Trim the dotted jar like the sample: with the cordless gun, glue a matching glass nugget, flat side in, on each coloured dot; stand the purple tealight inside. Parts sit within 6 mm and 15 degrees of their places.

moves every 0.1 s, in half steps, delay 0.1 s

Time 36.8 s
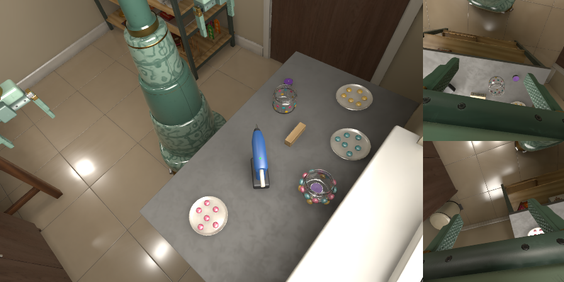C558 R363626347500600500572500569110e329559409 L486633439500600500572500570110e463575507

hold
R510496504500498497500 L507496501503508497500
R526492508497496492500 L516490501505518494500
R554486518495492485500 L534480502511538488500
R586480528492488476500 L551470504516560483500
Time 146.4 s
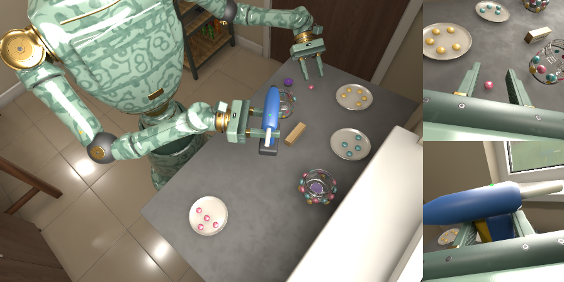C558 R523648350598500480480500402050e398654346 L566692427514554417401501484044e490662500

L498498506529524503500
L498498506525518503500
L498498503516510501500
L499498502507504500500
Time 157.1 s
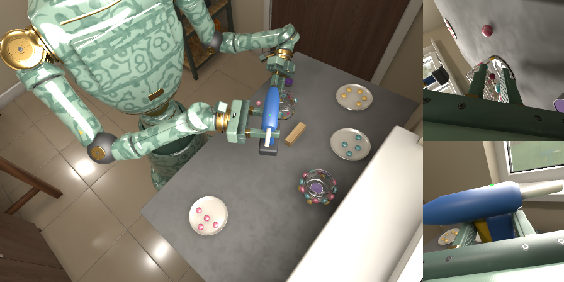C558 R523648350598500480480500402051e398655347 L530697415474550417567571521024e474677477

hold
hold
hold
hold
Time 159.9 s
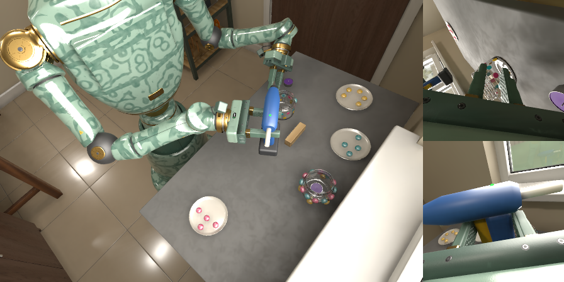C558 R523648350598500481481500402051e398655347 L528693420474552418570568521024e473676482

L500432507510524461500e531484529
L504448491516538445500e547486513
L508470479521552434540e558488494
L512486469524564431540e565486480
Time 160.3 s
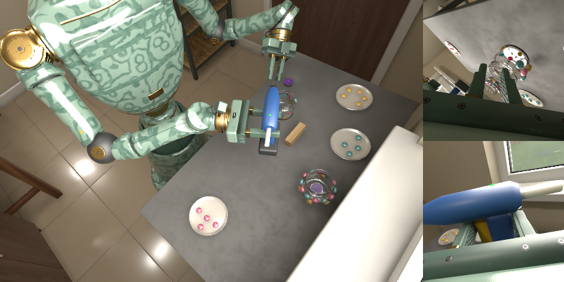C558 R523648350598500480480500402051e398655347 L529681420477567430591540508026e479673487

L512492465526572431540e570482473
L512494465529578435536e585468486
L512494465532584440500e602448498
L514496466534586451500e611432492
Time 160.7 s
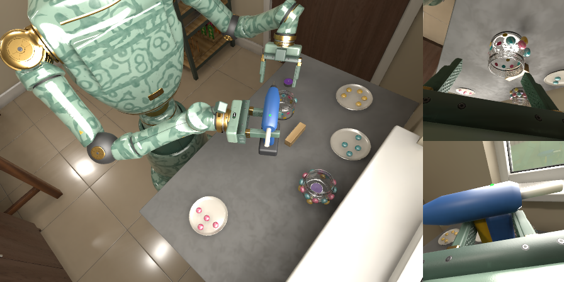C558 R523648350598500480480500402051e398655347 L531679412485589457591495459100e494669483

L514494466536588459500e611420477
L513492470535584468500e600418465
L511492474532576476500e581424457
L507494483525556486500e553446462
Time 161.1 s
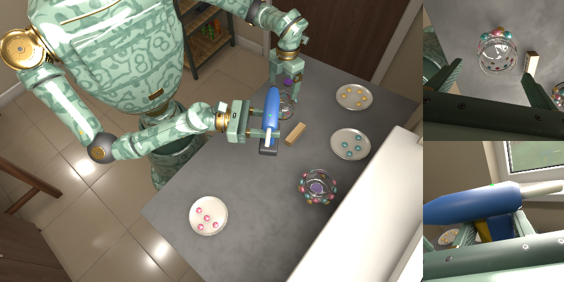C558 R523648350598500480480500402051e398655347 L534678406496599489546492412100e517653478

L505494489516534491500e529466472
L502496494507516497500e513484485
hold
L497500500
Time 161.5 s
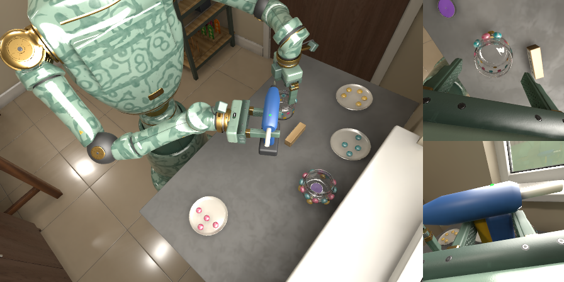C558 R523648350598500480480500402051e398654347 L536678403500600500524500403100e525644472

hold
L497500500500500500500
L497506500
L497516500e498504503
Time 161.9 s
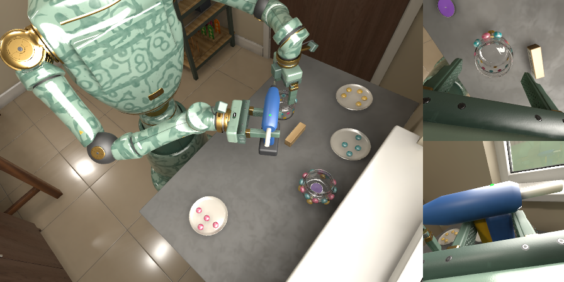C558 R523648350598500480480500402051e398655347 L535678403500600500524500403100e525644472

L497530500e494506505
L499540502
L497542500
L497538500
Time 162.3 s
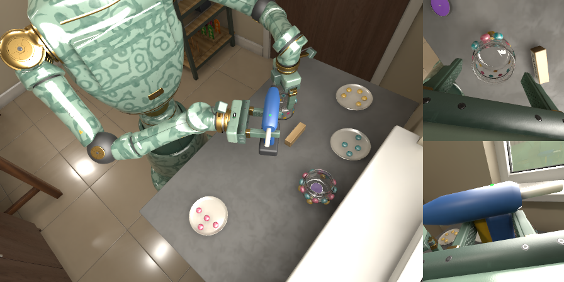C558 R523648350598500480480500402051e398654347 L535685403500600500524500403100e523646472

L498528499
L500516500
L499506502
hold
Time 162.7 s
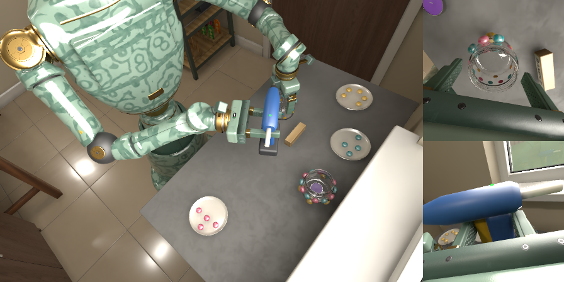C558 R523648350598500480480500402051e398654347 L535691403500600500524500403100e520651472

hold
L500498500500500500473
hold
hold
